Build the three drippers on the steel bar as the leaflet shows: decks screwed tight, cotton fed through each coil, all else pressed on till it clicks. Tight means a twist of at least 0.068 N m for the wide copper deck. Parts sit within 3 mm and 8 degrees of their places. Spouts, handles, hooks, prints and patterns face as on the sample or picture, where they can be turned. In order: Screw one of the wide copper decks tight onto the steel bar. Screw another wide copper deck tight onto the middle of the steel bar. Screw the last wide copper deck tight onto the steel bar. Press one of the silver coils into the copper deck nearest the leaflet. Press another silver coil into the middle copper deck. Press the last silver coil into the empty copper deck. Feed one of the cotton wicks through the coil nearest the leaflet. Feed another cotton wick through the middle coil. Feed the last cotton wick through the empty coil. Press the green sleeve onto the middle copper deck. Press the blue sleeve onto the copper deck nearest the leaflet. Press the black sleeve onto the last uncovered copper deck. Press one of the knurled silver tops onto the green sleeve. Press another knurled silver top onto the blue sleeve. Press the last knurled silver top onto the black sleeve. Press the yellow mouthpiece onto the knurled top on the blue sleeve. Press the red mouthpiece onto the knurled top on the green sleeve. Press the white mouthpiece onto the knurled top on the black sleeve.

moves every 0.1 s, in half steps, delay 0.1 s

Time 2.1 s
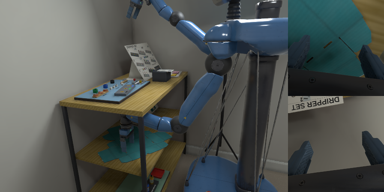C517 R480472626456588518462500407094e557479595 L470665514500600500463500407094e543616484

hold
R498500500 L510502497
R496502502500500502500 L525504489
R492504504502500504500 L551510479
R486506505502500504500 L574514468
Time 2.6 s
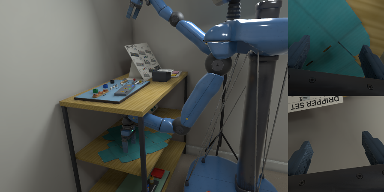C517 R479473627454587518462500407094e555481596 L476666512500600500463500407094e549619482

R482508507504500506500 L590514463
R480510507504500508500 L596508459
R475514511504500508500 L596506459
R475516511504500508500 L596502459
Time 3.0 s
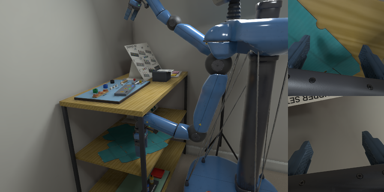C517 R474475628450584520462500407094e552487597 L496668503500600500463500407094e569625474

R475518511503500510500 L596500459
R477518511505500510500 L596500459
R479518511505500510500 L594502461
R480518507503500510500 L592502463
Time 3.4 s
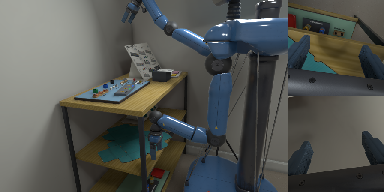C517 R469479631444579523463500407094e547497599 L518668495500600500463500407094e591626465

R482518507503500510500 L582500466
R486516505503500510500 L566500471
R488516505504500508500 L547500480
R490514505504500506500 L527500489
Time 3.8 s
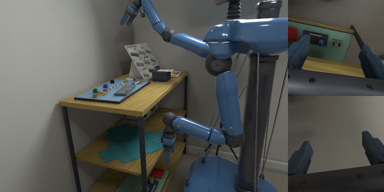C517 R466483632438574525462500407094e543506601 L533668489500600500463500407094e606623459

R494510504502500504500 L514500495
R496506500
R498502500500500502500 L502500498
hold
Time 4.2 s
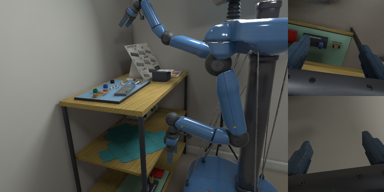C517 R464485632436573526462500407094e542509601 L535668488500600500463500407094e608622458

hold
hold
B501502504
B503507513
L500500500 B506514526
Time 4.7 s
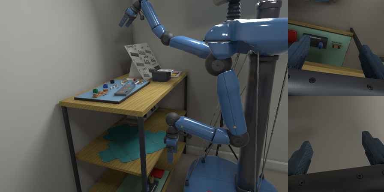C517 R463485631436572525463499407094e540509599 L535668487500600500463500407094e608622457

B509520539
B511526550
B512531559
B513535566
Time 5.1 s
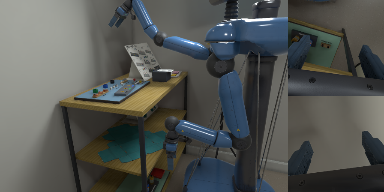C517 R441485602433573516476499403094e520509577 L531668468500600500476500403094e608622447

B514537571
B514539574
B514539574
B514537571
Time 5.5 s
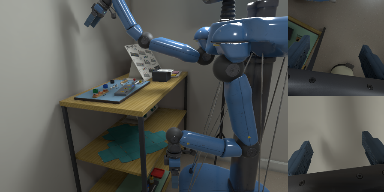C517 R414485546431573501498500400094e496509539 L531668435500600500498500400094e611622432

B513534566
B512531559
B510526550
B509520540
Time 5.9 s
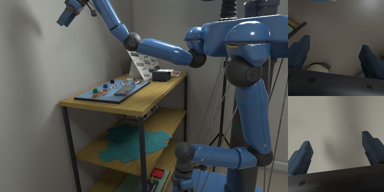C517 R402485498432573490515500401094e485509511 L537668410500600500515500401094e615622422

B506513528
B503507515
hold
hold
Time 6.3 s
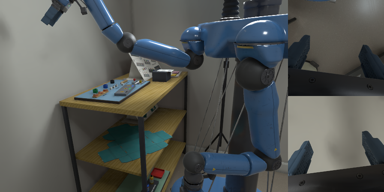C517 R399485472433573483524500403094e481509493 L541668397500600500524500403094e618622417

hold
hold
hold
hold
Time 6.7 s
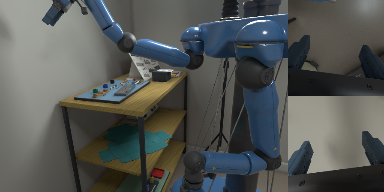C517 R399485474433573483524500403094e481509494 L541668398500600500524500403094e618622417

hold
hold
hold
L500498500
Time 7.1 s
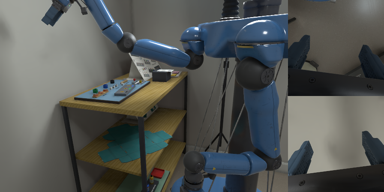C517 R399485474433573483524500403094e481509494 L541668398500600500524500403094e618622417

L500494500
Re496504500 L500492500e500492500
R500500500 L500490500e500486500
L500488500e500484500
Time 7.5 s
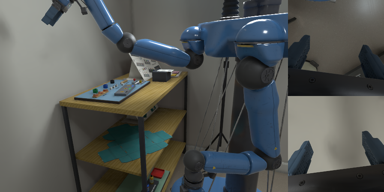C517 R399485473433573483524500403094e480509494 L541666398500600500524500403094e618621417

L500486500e500486500
Re494504500 L500484500e500484500
Re494504500 L500482500e500482500
Re494504500 L500478500e500478500
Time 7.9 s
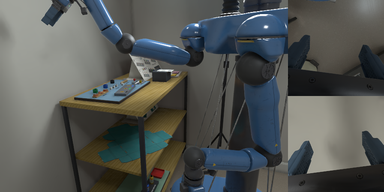C517 R399485473433572483524500403094e479510493 L541663398500600500524500403094e618617417

Re494506500 L500476500e500476500
Re494504500 L500474500e500474500
R500502500e494504500 L502474500e500474500
Re496504500 L502472500e502472500
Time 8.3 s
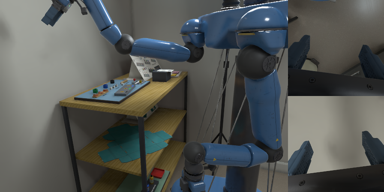C517 R399485473433572483524500403094e478511493 L541657398500600500524500403094e618611417

Re496504500 L500468500e500468500
Re496502500 L500466500e500466500
Re498502500 L500466500e500464500
Re498502500 L500464500e500464500
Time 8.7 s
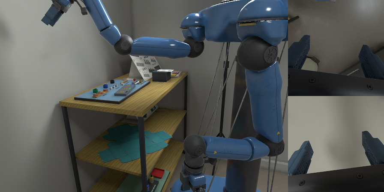C517 R399485473433572483524500403094e477512493 L541650398500600500524500403094e618604417

Re498502500 L500462500e500462500
Re500502500 L500462500e500462500
Re500500500 L500460500e500460500
Re502500500 L500458500e500460500
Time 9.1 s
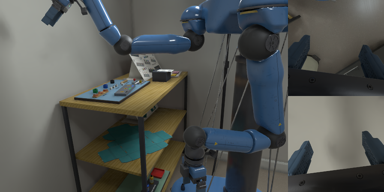C517 R399485473433572483524500403094e477512493 L541641398500600500524500403094e618596417

Re502500500 L500458500e500460500
Re504498500 L500456500e500460500
Re504498500 L500456500e500460500
Re504498502 L500456500e500460500
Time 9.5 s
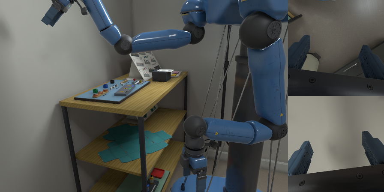C517 R399485473433572483524500403094e478511493 L541632398500600500524500403094e617587417

Re506498502 L500454500e500460500
Re506496502 L500454500e500460500
Re508496502 L502458500e500460500
Re508496502 L502460500e500460500
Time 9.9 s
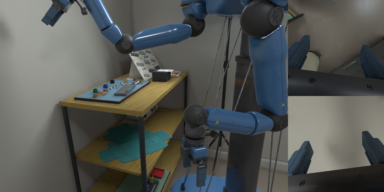C517 R399485473433572483524500403094e479510493 L541622398500600500524500403094e617578417

Re508496502 L500460500e500460500
Re510494503 L500460500e500460500
Re510494503 L500460500e500460500
Re510494503 L500460500e500460500
